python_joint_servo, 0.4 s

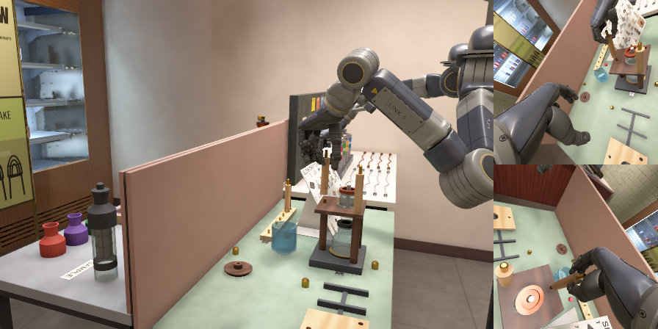R joints 20 80 -90 100 55 -64 46, 459 58 322, 0 0 -100, 76 65 0, 16, tips 15 30 124, 24 60 125, 5 62 125, -10 43 56, -22 42 51. L joints 78 55 -48 100 79 -101 -34, 419 369 383, 0 0 -100, -77 64 0, 72, tips 16 -3 124, 24 -90 126, 7 -90 125, -10 -40 66, -21 -39 59. Torso joints 669. Base. Camera 263 1254 559, 35 -91 -21, -93 -36 1
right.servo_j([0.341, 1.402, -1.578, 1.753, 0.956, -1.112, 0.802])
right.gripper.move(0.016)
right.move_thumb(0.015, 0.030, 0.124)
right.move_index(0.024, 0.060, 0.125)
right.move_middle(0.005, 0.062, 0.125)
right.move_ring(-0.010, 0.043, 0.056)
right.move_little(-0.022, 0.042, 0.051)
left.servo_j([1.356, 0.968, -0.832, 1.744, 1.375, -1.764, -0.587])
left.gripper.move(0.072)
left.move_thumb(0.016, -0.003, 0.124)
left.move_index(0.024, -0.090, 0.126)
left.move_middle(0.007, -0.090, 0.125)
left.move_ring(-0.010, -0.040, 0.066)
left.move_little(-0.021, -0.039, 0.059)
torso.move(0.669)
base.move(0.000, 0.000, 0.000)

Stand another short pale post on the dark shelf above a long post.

right.servo_j([0.342, 1.369, -1.602, 1.754, 0.921, -1.098, 0.814])
right.gripper.move(0.001)
right.move_thumb(0.016, 0.042, 0.121)
right.move_index(0.023, 0.055, 0.123)
right.move_middle(0.006, 0.056, 0.123)
right.move_ring(-0.010, 0.042, 0.056)
right.move_little(-0.021, 0.041, 0.051)
left.move_thumb(0.016, -0.004, 0.124)
left.move_little(-0.021, -0.040, 0.059)
